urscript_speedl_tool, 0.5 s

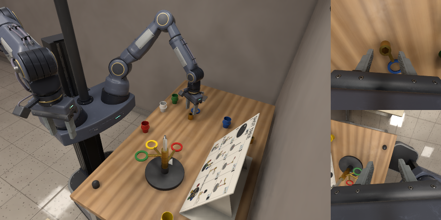R -297 456 470, 0 100 0, -98 0 21, 54. L 164 749 975, 0 100 0, -53 0 85, 54. Base. Camera 816, 1 61 79, 100 -2 0

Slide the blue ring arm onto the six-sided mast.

speedl(in_tool([-0.001, 0.000, 0.001, 0.00, 0.00, 0.00]), a=5) # right
rq_move(130) # right
speedl(in_tool([-0.001, -0.001, 0.083, 0.00, 0.00, 0.00]), a=5) # left
rq_move(130) # left
set_base([0.000, 0.000, 0.000])
